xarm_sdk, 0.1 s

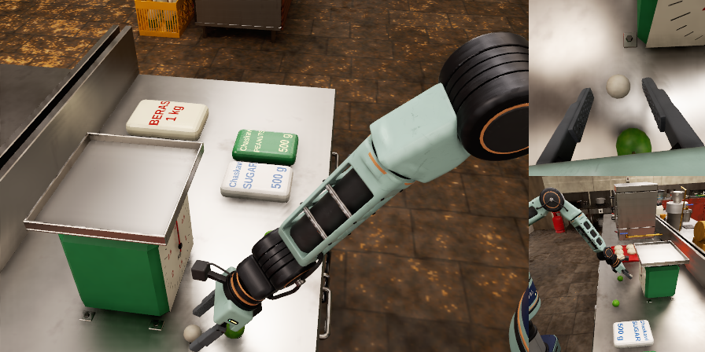R 751 120 27, 62 11 -78, 17 -99 0, 59. Camera 566 616 791, 11 -77 -63, -99 -14 1
arm.set_servo_cartesian([751.1, 119.7, 27.5, -179.8, -39.0, 9.7])
arm.set_gripper_position(627)

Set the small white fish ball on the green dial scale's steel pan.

arm.set_servo_cartesian([765.0, 121.2, 9.3, -179.8, -39.1, 9.7])
arm.set_gripper_position(489)
